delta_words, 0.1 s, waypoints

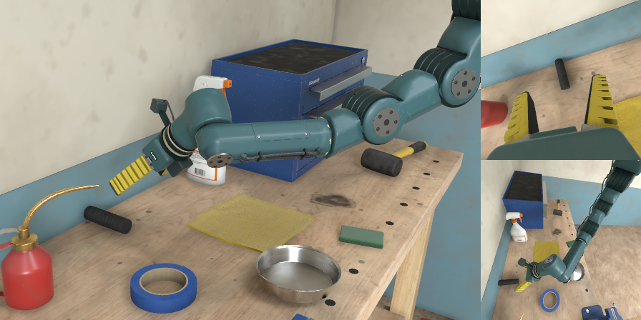R -174 436 990, -58 72 39, 55 0 83, 92. Base. Camera 1386, 2 36 93, 100 -6 0

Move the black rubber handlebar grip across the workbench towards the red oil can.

R down 37 B499500500
